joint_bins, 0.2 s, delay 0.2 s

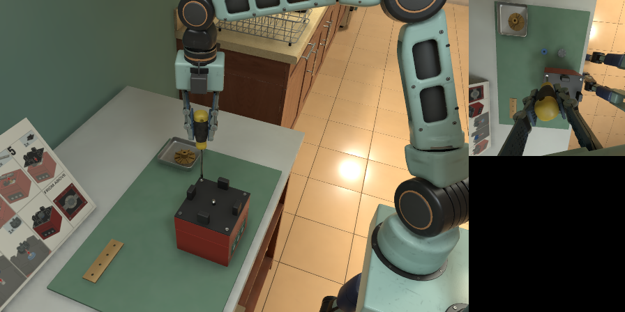R joints 43 27 51 90 -21 74 -100, 523 -53 306, 0 1 -100, -93 -36 0, 31. Torso joints 429. Base. Camera 223 575 855, 24 -70 -67, -93 -36 5

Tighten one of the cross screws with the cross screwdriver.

119 125 114 130 134 123 182 0 128 128 128 128
